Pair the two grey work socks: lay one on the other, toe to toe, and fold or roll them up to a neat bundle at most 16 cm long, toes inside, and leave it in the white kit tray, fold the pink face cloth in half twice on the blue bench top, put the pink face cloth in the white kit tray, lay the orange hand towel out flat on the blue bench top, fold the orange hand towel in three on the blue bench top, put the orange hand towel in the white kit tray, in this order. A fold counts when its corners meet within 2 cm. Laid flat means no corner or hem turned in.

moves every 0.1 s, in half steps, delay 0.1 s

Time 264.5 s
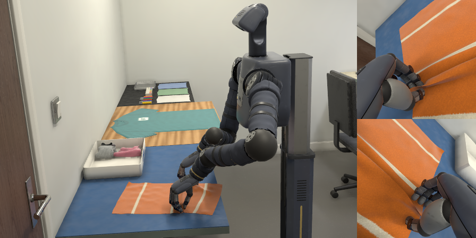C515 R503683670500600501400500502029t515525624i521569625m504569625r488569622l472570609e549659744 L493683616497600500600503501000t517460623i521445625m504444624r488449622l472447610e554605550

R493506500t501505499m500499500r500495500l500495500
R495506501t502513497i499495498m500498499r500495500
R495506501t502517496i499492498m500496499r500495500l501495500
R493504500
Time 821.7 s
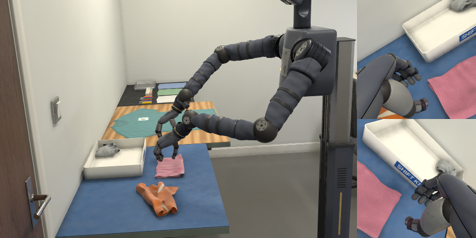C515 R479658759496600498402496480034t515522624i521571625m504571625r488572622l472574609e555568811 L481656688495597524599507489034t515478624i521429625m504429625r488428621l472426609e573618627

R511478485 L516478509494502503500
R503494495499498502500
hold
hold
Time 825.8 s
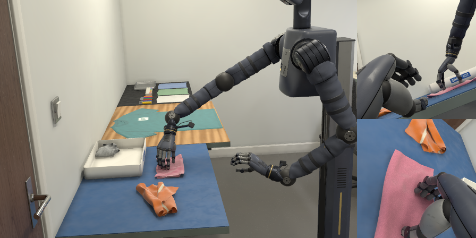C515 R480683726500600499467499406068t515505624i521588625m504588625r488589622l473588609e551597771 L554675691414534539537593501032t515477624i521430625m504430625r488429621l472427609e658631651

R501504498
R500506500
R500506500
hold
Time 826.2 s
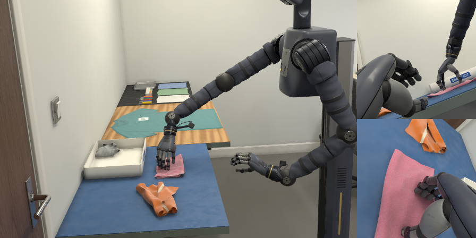C515 R480683725500600499467499406068t515505624i521588625m504588625r488589622l473588609e551598770 L554675691414534539537593501032t515477624i521430625m504430625r488429621l472427609e658631651

hold
hold
R502506501500504500500
R504506500500516500500t500501500
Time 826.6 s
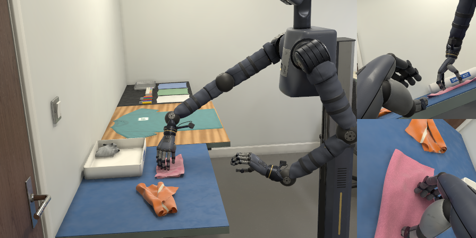C515 R480683725500600499466499406069t515505624i521588625m504588625r488589622l473588609e551598770 L554675691414534539537593501032t515477624i521430625m504430625r488429621l472427609e658631651

R509506501500526500500m500500501
R509506501499528502500
R510506499497528501500
R510508499498528499500
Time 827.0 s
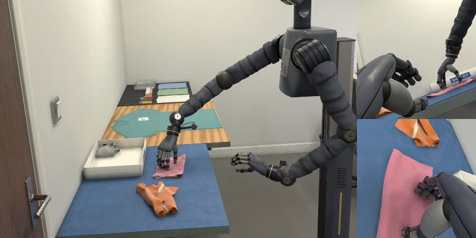C515 R482683725499600499448498414068t514505624i521588625m504589626r488589622l473588609e552596781 L554675691414534539537593501032t515477624i521430625m504430625r488429621l472427609e658631651

R510508499501528498500t502501501
R511508497500528500500t503501501
R510508499498528499500
R510508499498528499500m500499500
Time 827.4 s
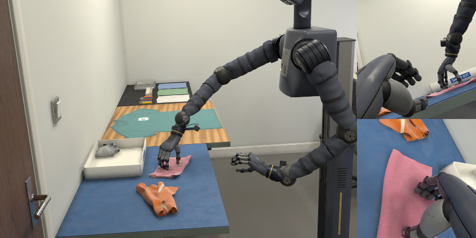C515 R483683724499600499432498427068t513505625i521588625m504589626r488589622l473588609e549590784 L554675691414534539537593501032t515477624i521430625m504430625r488429621l472427609e658631651

R513508498500526500500t504501500
R513508498499526497500
R512508495498530499500t504500500
R510506499499530502500t503500500
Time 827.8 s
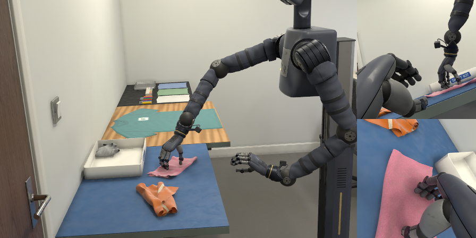C515 R485683723499600499418499442068t515506624i521588625m504589625r488589622l473588609e547585784 L554675691414534539537593501032t515477624i521430625m504430625r488429621l472427609e658631651

R508508502498530499500m500499500
R507508500498528499500
R508508498500528500500 L498502499
R508508498500528500500
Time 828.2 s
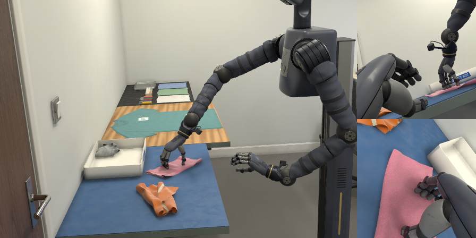C515 R486683723499600499408499461068t516506624i521588625m504588625r488589622l473588609e551592787 L554675691414534539538593501032t515477624i521430625m504430625r488429621l472427609e658631651

R510508499500528500500t501500500
R510506499500528500500
R510508499500528500500t501499500
R508508498500528500500
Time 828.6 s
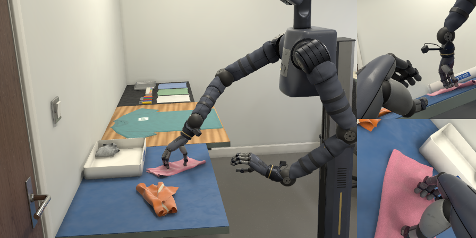C515 R488683723499600499402499481068t516506624i521588625m504588625r488589622l473588609e553596786 L554675691414534539537593501032t515477624i521430625m504430625r488429621l472427609e658631651

R509506496500530500500m500500499
R511506497500530500500t501500500
R510508499500528500500
R508508498500528500500m500501500
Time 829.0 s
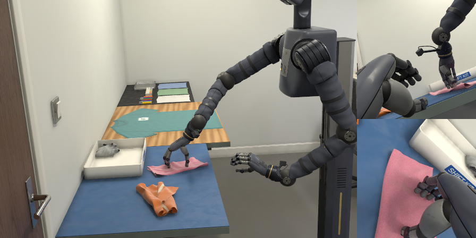C515 R489683723499600499400499502068t515505624i521588625m504588624r488589622l473588609e554599784 L554675691414534539537593501032t515477624i521430625m504430625r488429621l472427609e658631651

R509506496500528500500m500500501 L500500500
R509506496502528501500m500500501
R509508496502528501500
R508508498500528500500
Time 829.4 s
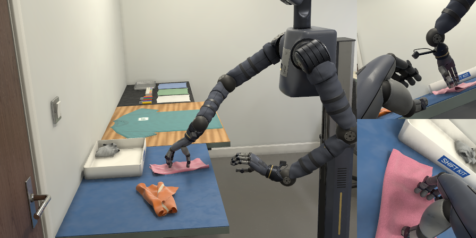C515 R491683722499600500403499523068t515505624i521588625m504589625r488589622l473588609e555602779 L554675691414534539537593501032t515477624i521430625m504430625r488429621l472427609e658631651

R508508498500522500500
hold
Rt501499501
hold
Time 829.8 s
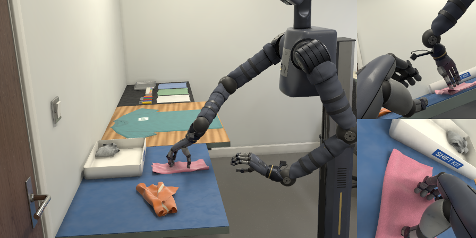C515 R492683722499600500405499532068t515505624i521588625m504589625r488589622l473588609e556603777 L554675691414534539537593501032t515477624i521430625m504430625r488429621l472427609e658631651

hold
R504510500
R512510500t501500500i500499500m500499500r500496500l499498500
R521508500501502503500t500506500i500496500m500498500r500494500l499497500
R523510500t500512499i500492500m500496500
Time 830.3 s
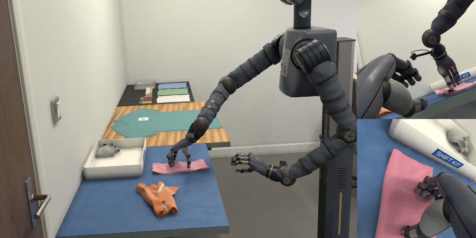C515 R493683722499600500405499532067t515506625i521588625m504588625r488587622l473587609e556604778 L554675691414534539537593501032t515477624i521430625m504430625r488429621l472427609e658631651

R522510501500502500500t500513499i500492500m500495500r500496500l500497500
R522510501t500508499i500493500m500494500r500495500l500495500
R520510502502502501500t499503500i500495500m500493500r500492500l500492500
R522508501i500496500m500494500r500492500l500492500
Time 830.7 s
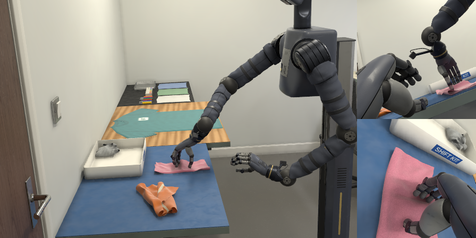C515 R497683721499600499406499533046t517520624i521579625m504583625r488581622l473582609e557605780 L554675691414534539537593501032t515477624i521430625m504430625r488429621l472427609e658631651

R522510501i500497500m500494500r500493500l500493500
R523510500501502498500i500497500r500494500l500495500
R522510501m500496500
R522508501i500498500r500497500l500497500
